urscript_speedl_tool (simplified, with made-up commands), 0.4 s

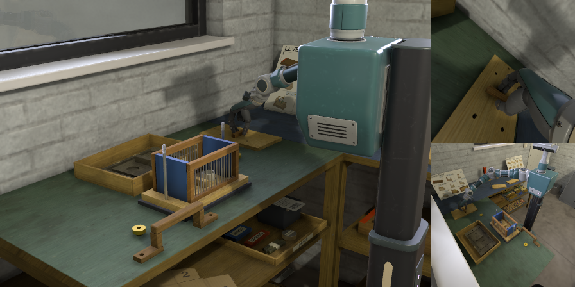R 84 605 1884, -3 100 4, -77 -5 64, 25, tips 15 27 124, 23 67 126, 6 67 125, -10 40 66, -22 39 60. Base. Camera 1486, 0 33 94, 100 1 0

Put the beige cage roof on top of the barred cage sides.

speedl(in_tool([0.001, 0.000, 0.004, 0.00, 0.00, 0.00]), a=5)
rq_move(255)
set_thumb([0.000, 0.013, 0.000])
set_index([0.000, -0.018, 0.000])
set_middle([0.000, -0.017, 0.000])
set_ring([0.000, 0.000, 0.000])
set_little([0.000, 0.000, 0.000])
set_base([0.000, 0.000, 0.000])
